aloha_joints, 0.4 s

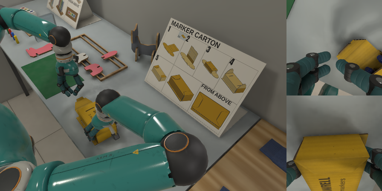R joints 132 71 -98 134 -86 49 96, 389 -53 27, 2 37 -93, -99 11 2, 80, tips 0 -52 145, 12 46 147, -12 46 146. L joints 116 80 -73 128 -72 82 15, 397 160 61, -11 -13 -99, 51 -86 5, 7, tips 0 11 144, 12 -13 147, -12 -13 147. Torso joints 305. Base. Camera 158 -535 712, 47 52 -71, 74 -68 -1
[2.031, 1.389, -1.273, 2.226, -1.254, 1.433, 0.257, 0.06, 0.000, 0.011, 0.144, 0.012, -0.013, 0.147, -0.012, -0.013, 0.147, 2.305, 1.232, -1.715, 2.342, -1.508, 0.864, 1.682, 0.64, 0.000, -0.052, 0.145, 0.012, 0.046, 0.147, -0.012, 0.046, 0.146, 0.305, 0.000, 0.000, 0.000]

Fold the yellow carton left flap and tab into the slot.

[2.012, 1.452, -1.286, 2.222, -1.144, 1.392, 0.874, 0.52, 0.000, 0.042, 0.145, 0.012, -0.041, 0.147, -0.012, -0.041, 0.147, 2.303, 1.231, -1.718, 2.343, -1.517, 0.863, 1.687, 0.52, 0.000, -0.034, 0.145, 0.012, 0.030, 0.146, -0.012, 0.032, 0.146, 0.305, 0.000, 0.000, 0.000]
